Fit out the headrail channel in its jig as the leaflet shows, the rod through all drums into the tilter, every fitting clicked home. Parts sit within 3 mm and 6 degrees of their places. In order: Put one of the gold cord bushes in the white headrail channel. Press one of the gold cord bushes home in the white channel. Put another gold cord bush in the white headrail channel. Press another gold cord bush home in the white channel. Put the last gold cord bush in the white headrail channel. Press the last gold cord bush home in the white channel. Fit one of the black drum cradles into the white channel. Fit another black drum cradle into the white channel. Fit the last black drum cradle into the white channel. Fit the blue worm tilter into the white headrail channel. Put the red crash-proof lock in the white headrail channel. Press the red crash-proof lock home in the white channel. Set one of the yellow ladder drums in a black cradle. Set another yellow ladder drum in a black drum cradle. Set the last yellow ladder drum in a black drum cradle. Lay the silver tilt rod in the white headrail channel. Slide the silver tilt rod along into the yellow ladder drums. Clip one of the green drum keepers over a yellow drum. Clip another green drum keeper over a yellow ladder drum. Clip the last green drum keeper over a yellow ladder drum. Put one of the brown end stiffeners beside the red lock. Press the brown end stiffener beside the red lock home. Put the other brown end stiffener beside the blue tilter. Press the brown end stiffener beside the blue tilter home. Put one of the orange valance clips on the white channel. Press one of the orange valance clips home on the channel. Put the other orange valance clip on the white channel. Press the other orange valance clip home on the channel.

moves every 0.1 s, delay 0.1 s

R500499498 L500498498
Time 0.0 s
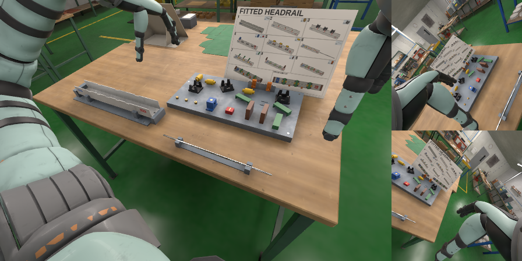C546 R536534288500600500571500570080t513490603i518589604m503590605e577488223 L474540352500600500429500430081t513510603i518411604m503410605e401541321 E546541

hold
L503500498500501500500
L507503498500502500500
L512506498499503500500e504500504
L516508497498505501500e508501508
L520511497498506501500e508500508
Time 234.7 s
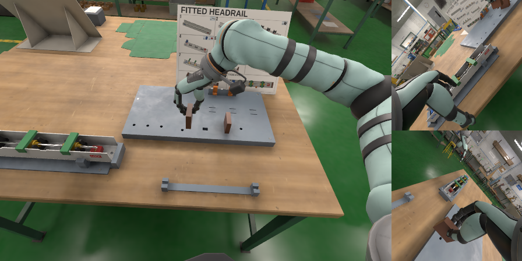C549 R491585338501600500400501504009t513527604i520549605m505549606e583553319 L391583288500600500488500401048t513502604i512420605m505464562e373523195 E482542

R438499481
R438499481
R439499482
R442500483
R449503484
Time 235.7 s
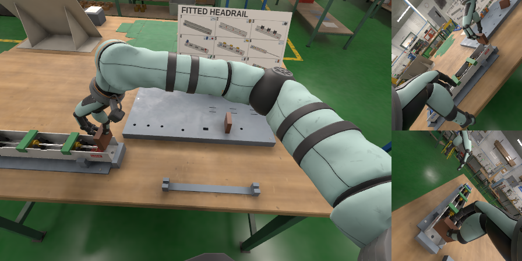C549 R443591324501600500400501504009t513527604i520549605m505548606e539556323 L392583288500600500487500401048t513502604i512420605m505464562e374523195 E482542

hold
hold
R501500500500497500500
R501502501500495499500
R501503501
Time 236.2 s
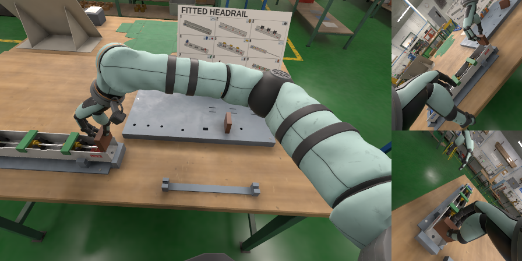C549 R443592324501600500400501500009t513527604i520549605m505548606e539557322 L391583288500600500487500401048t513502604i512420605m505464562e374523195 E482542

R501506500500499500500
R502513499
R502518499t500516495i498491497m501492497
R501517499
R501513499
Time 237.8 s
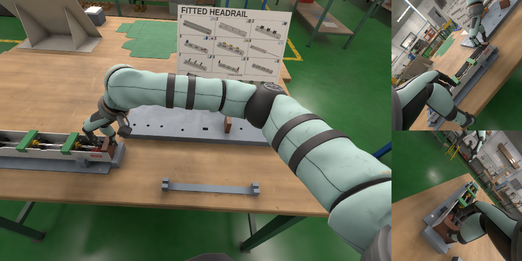C549 R443603324501600500400501499011t512525605i521549605m507549606e539563321 L391583288500600500487500401048t513502604i512420605m505464562e374523195 E482542

Rt500498500i500503500m500503500
Rt500496500i500505500m500506500
Rt500497500m499505499
R501496500t501500500
R501488500m499501500
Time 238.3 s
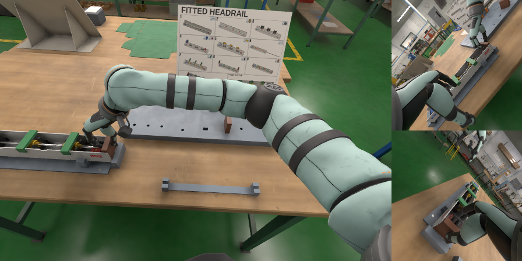C549 R443603324501600500400501499020t512522605i520554605m506555605e539563321 L391583288500600500487500401048t513502604i512420605m505464562e374523195 E482542

R500483499m499500500
R493488499500503501500t500501500
R487495500500505501500m500499500
R491500499500503501500
R498502499
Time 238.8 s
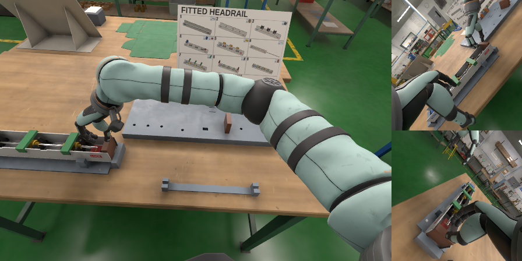C549 R439598325501600500400501503019t513523605i520555605m505555605e535560321 L391583288500600500487500401048t513502604i512420605m505464562e374523195 E482542

R502502499
R502503500
R501504500
R501506500
R501509500
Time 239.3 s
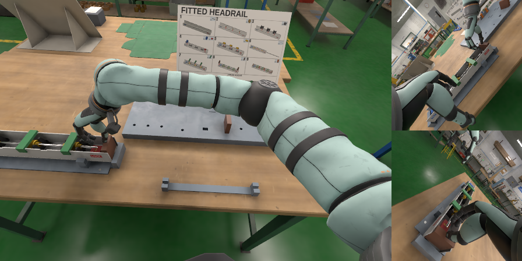C549 R439600325500600500400500503017t513525604i520555605m506555605e535561321 L391583288500600500487500401048t513502604i512420605m505464562e374523195 E482542

R501511500t500497501
R501511501
R501510501
R500505500t500498501
R501500500
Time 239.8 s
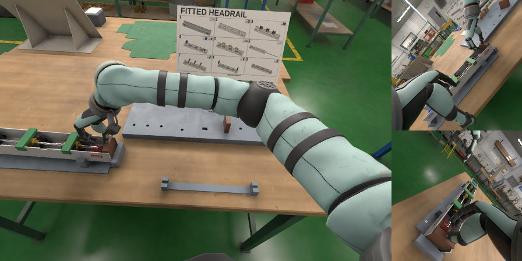C549 R438601325501600500400501503020t513523605i520555605m506555605e534562321 L391583288500600500487500401048t513502604i512420605m505464562e373524196 E482542

R502497499
R502495499t500499500
R502491499
R502488499
R502491499t500501500
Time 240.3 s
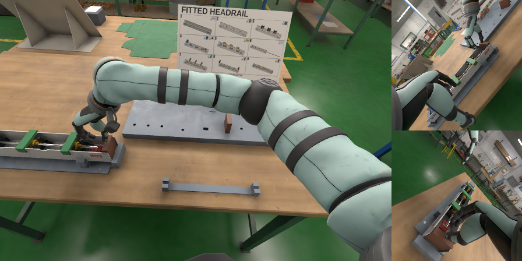C549 R439598324500600500400500503020t513523605i520555605m506555605e535559321 L392583288500600500487500401048t513502604i512420605m505464562e374523194 E482542

hold
hold
hold
R501499499
R503498499t500497500i500503500m500503500
R513495502
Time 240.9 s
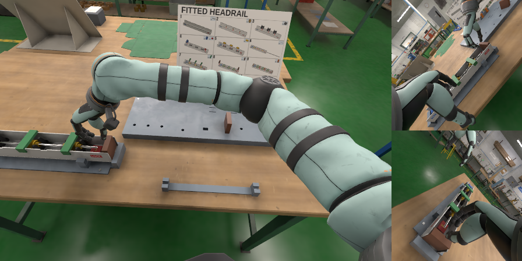C549 R439596325500600500400500503020t513523605i520556605m506556605e536559321 L392583288500600500487500401048t513502604i512420605m505464562e374523194 E482542

R526493507t500498500
R541495512
R554497516
R561498518
R563499518
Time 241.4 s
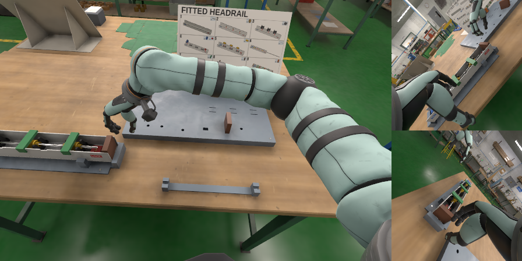C549 R463595332499600501400499503024t513521605i520558605m506558605e559559324 L392583288500600500487500401048t513502604i512420605m505464562e374523194 E482542

R564499518
R564499518
R564499519
R564499519
R563499518
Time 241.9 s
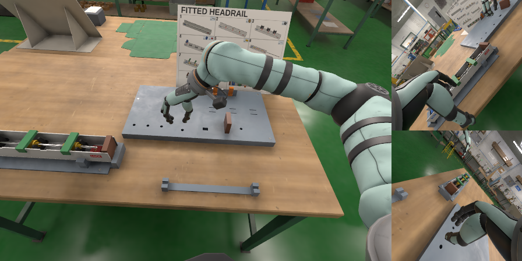C549 R498595343499600501400499503024t513521605i520558605m506558605e588558316 L391583288500600500487500401048t513502604i512420605m505464562e374523194 E482542

R562499518
R557500517
R549500514
R538502511
R527505508
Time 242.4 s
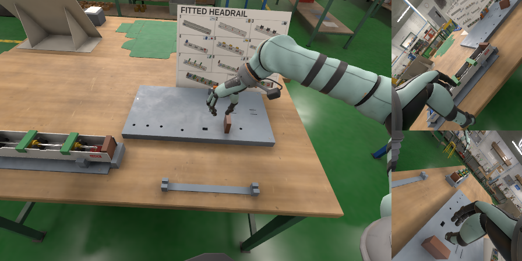C549 R526596351499600500400499503024t513521605i520558605m506558605e604555305 L391583288500600500487500401048t513502604i512420605m505464562e373523195 E482542

R514503504
hold
hold
hold
R501506498
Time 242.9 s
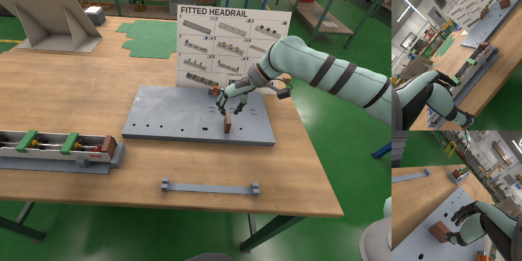C549 R529597352500600500400500503024t513521605i520558605m506558605e606555304 L391583288500600500487500401048t513502604i512420605m505464562e373523195 E482542

R501512498
R500512499500501500500
R500509499
R500507499
R500504499
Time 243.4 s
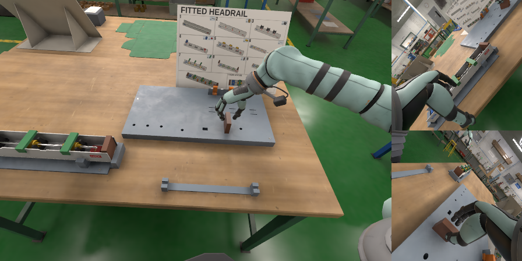C549 R529603352500600500400500504024t513521605i520558605m506558605e606558304 L391583288500600500487500401048t513502604i512420605m505464562e373523195 E482542

R500501499
hold
R501499499
Rt500506500i500496500m500495500
hold
Rt500506500i500495500m500495500
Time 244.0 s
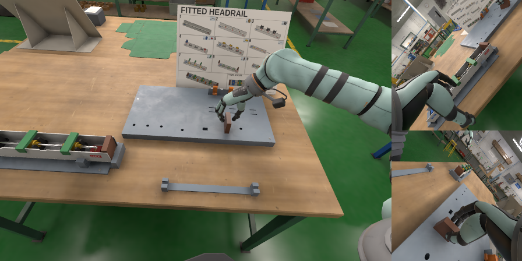C549 R529604352500600500400500504017t513525605i520555605m506555605e606559304 L391583288500600500487500401048t513502604i512420605m505464562e373523195 E482542

Rt500505500i500495500m500494500
Rt500505500i500495500m500495500
Rt500500499i499495500m500499500
Rt500505499i499499500m500498499
Rt501511496i499497498m499495497
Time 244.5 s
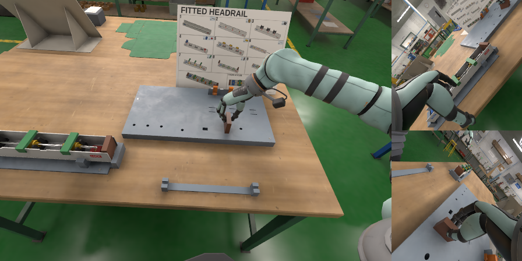C549 R529604352500600500400500504011t513527605i520550606m506551606e606559304 L391583288500600500487500401048t513502604i512420605m505464562e373523195 E482542

Rt502517495i499495498m499493497
Rt502517494i499493497m499492496
Rt501515495
R500499499
hold
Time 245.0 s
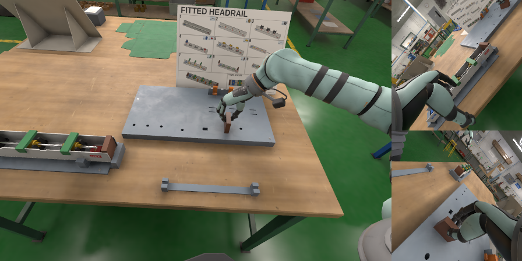C549 R529604352500600500400500504009t513529605i520551605m505550605e605559304 L391583288500600500487500401048t513502604i512420605m505464562e373523195 E482542

Rm500493497
hold
hold
R501491499
R501481499
R500472499
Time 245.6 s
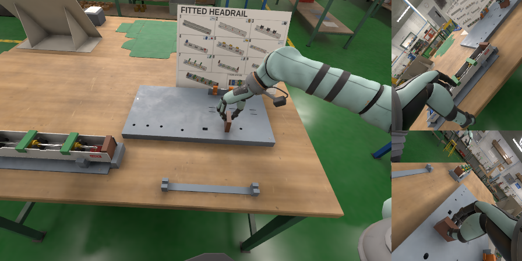C549 R529600352500600500400500504009t513529605i520551605m505550605e606557304 L391583288500600500487500401048t513502604i512420605m505464562e373523195 E482542

R500467499
R500465499
R500468499
R500480499
hold
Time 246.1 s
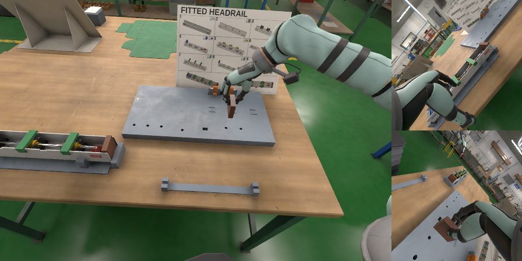C549 R529585352500600500400500504009t513529605i520551605m505550605e606551305 L391583288500600500487500401048t513502604i512420605m505464562e373523195 E482542

hold
hold
B501502500
B503509500
B506519500
B510528500
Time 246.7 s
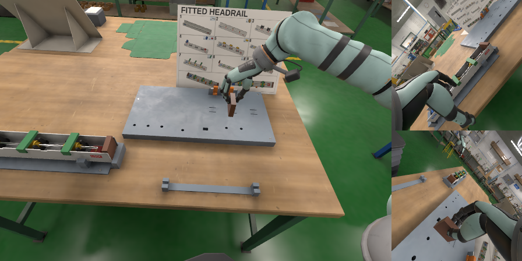C549 R529585352500600500400500504009t513529605i520551605m505550605e604550305 L391582288499600500487500401048t513502604i512420605m505464562e372523195 E482542

B514537500
B516545499
B518551499
B520556500
R501498498 B521560500
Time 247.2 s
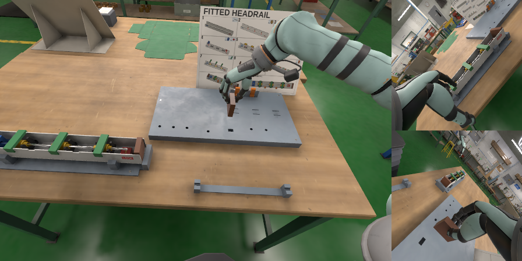C549 R529585352500600500400500504009t513529605i520551605m505550605e601550305 L391583288500600500487500401048t513502604i512420605m505464562e369523195 E482542

B521561500
B521561500
B521560499
B520557499
B518552500
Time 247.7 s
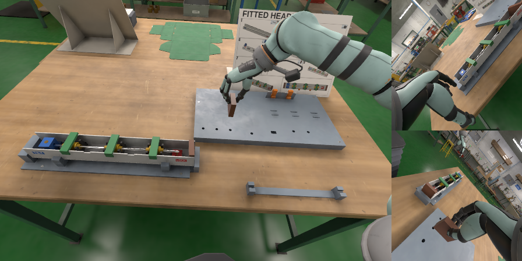C549 R529584352500600500400500504009t513529605i520551605m505550605e603550305 L391583288500600500487500401048t513502604i512420605m505464562e371523195 E482542

B516545500
B513537500
B510529500
B507520500
B504510500
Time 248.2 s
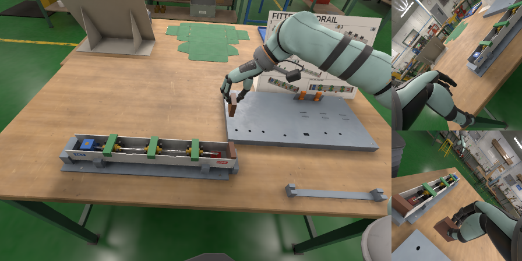C549 R530584352500600500400500504009t513529605i520551605m505550605e606550304 L392583288500600500487500401048t513502604i512420605m505464562e374523195 E482542

hold
hold
hold
hold
Rt500515494
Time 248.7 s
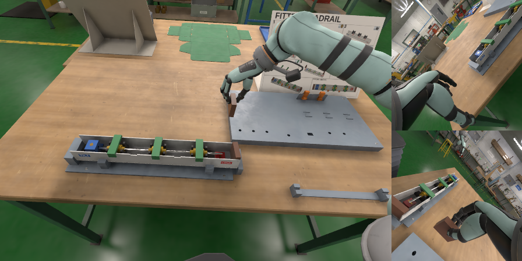C549 R529585352500600500400500504009t513529605i520551605m505550605e605550305 L391582288500600500487500401048t513502604i512420605m505464562e373523195 E482542

hold
hold
hold
R499499498
R488499496
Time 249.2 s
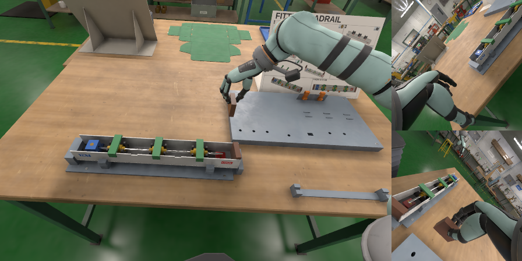C549 R529585352500600500400500504009t512529604i520551605m505551605e605550305 L391583288500600500487500401048t513502604i512420605m505464562e373523195 E482542

R474498493
R459498489
R448498486
R440498484
R436498482
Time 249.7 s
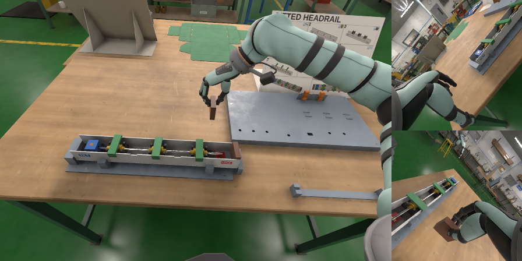C549 R508585347501600500400501504009t512529604i520551605m505551605e591553315 L391583288500600500487500401048t513502604i512420605m505464562e373523195 E482542

R434498482
R434498482
R434498482
R434498482
R435498482
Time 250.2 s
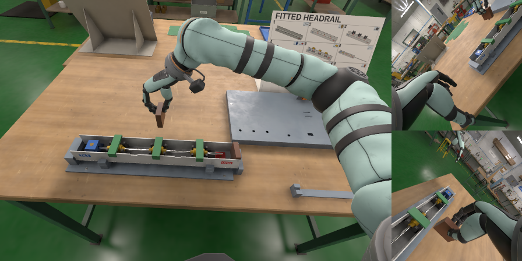C549 R471585338501600500400501504009t512529604i520551605m505551605e561553324 L391583288500600500488500401048t513502604i512420605m505464562e374523194 E482542

R435498482
R435498483
R437499483
R444502484
R454505487
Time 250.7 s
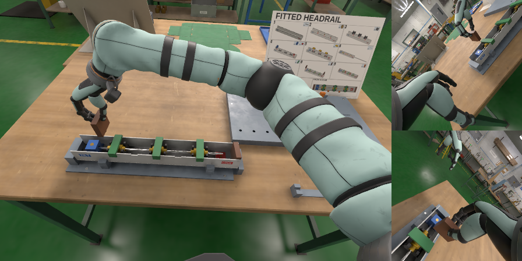C549 R435585328501600499400501504009t512529604i520551605m505551605e527551319 L391583288500600500488500401048t513502604i512420605m505464562e374523194 E482542

R470511492
R486516496
R496511498
Rt502515495
hold
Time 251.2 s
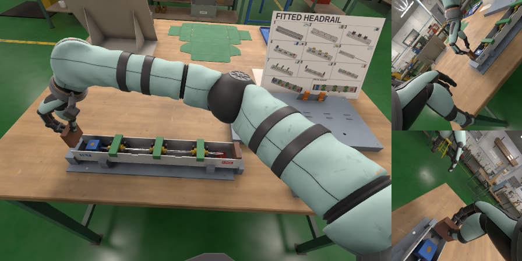C549 R423591325501600500400501504009t512529604i520551605m505551605e519554315 L392583288500600500487500401048t513502604i512420605m505464562e374523195 E482542

hold
R502500499
R503502499501501501500
R503504499
R503506499
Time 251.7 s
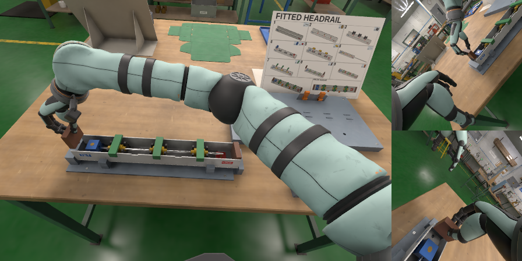C549 R424592325499600501400499505009t512529604i520551605m505551605e520555316 L392583288500600500487500401048t513502604i512420605m505464562e374523195 E482542

R502513499
R502520500
R501519500
R501513500
R501508499
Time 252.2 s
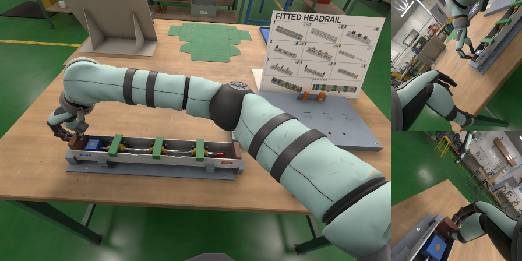C549 R424600325500600501400500505009t512529604i520551605m505551605e520559315 L392583288500600500487500401048t513502604i512420605m505464562e374523195 E482542

R502505499
hold
hold
hold
Rt501511497i499495499m500494498
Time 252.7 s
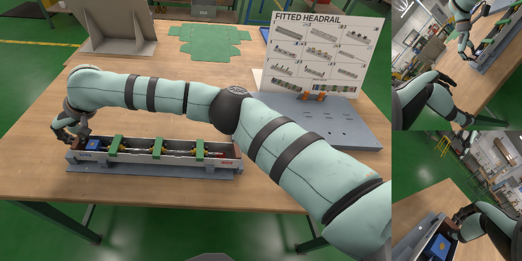C549 R424603326499600501400499505009t512529604i520550605m505551605e520561315 L392583288500600500487500401048t513502604i512420605m505464562e374523195 E482542

R501499499t500504499i500498499m500498499
Rt500499500i500501500m500501500
R502499499t500499500
Rt500499500i500502500m500502500
Rt500498500i500503500m500503500
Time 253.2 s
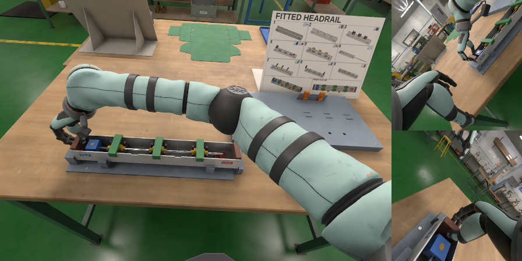C549 R424603325500600501400499505012t512527605i520552605m506552605e520561315 L392583288500600500487500401048t513502604i512420605m505464562e374523195 E482542

R501498499t500498500i500503500m500503500
R501496499t500497500
R502488499
R500482499
R492486500499499500500
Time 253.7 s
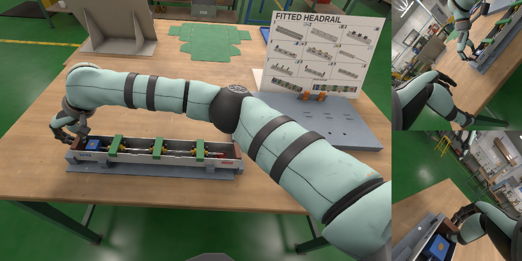C549 R424600325500600501400500505019t512524605i520555605m506555605e520559315 L392583288500600500487500401048t513502604i512420605m505464562e374523195 E482542

R486494501t501500500
R490500500
R497502499
R502503500501500500500
R503503500
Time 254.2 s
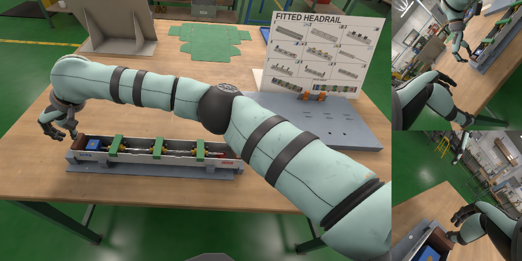C549 R419599326500600500400500504019t513523605i520555605m506555605e515558312 L392583288500600500488500401048t513502604i512420605m505464562e374523195 E482542

R502503499
R501506499
R500509500
R500511501t500497501
hold
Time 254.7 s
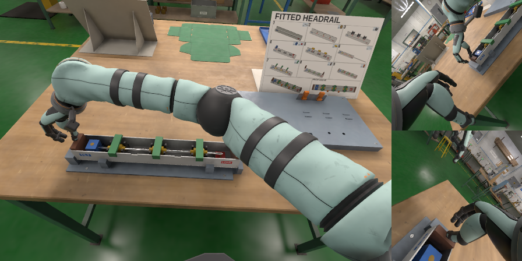C549 R419600326500600500400500504017t513525604i520555605m506555605e513559312 L391583288500600500487500401048t513502604i512420605m505464562e373524196 E482542

hold
R501505501
R501501500t500497501
R501498500
R502495499t499497501
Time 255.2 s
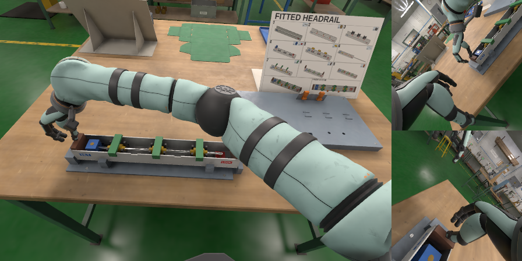C549 R419600326501600500400501504019t513523605i520555605m506555605e513559312 L391583288500600500487500401048t513502604i512420605m505464562e374524195 E482542

R502490499
R502487498t499500500
R503491498t500502499
R502496499
hold
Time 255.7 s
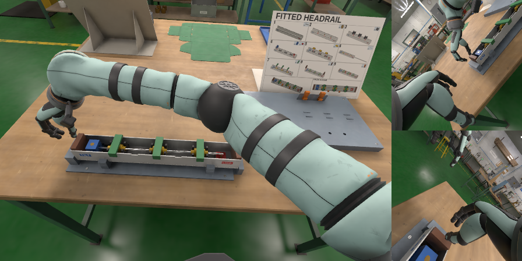C549 R419596326500600501400500504020t513523605i520555605m506555605e514557313 L392583288500600500487500401048t513502604i512420605m505464562e374523195 E482542

hold
hold
Rt500497501i499505502m499497498
Rt500487502i498516503m499487488
Rt500475501i495526501m499481472
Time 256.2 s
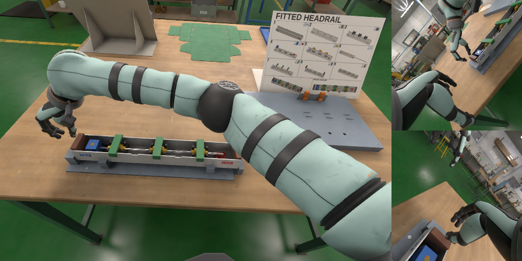C549 R419596326500600500400500504024t513519605i520562607m505550601e514557312 L392583288500600500487500401048t513502604i512420605m505464562e374523195 E482542

Rt500471498i496527497m500486464
Rt500478497i495518496
hold
Rm500500495
Rm500501496
